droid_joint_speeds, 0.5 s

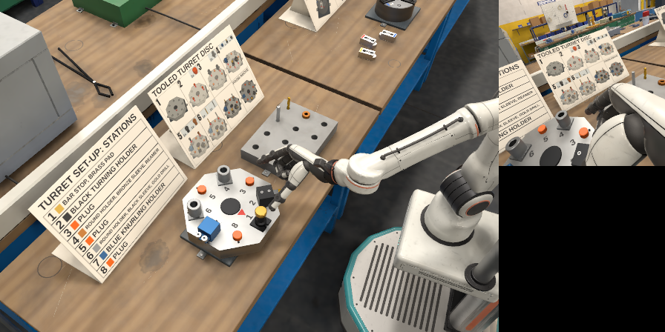R joints -39 -8 122 -81 52 142, 600 252 157, 62 44 -65, 56 -83 -1, 99, tips 21 -15 175, 21 149 176, 9 62 105, -14 57 93, -30 56 85. Torso joints 343. Base. Camera 329 1000 1223, 25 -57 -78, -92 -40 -1

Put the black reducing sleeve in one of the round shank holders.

[0.15, -0.09, -0.15, 0.35, 0.31, -0.72, 0.45, 0.000, 0.033, 0.002, 0.000, -0.037, 0.003, 0.000, 0.000, 0.000, 0.000, 0.000, 0.000, 0.000, 0.000, 0.000, 0.000, 0.000, 0.000, 0.000]
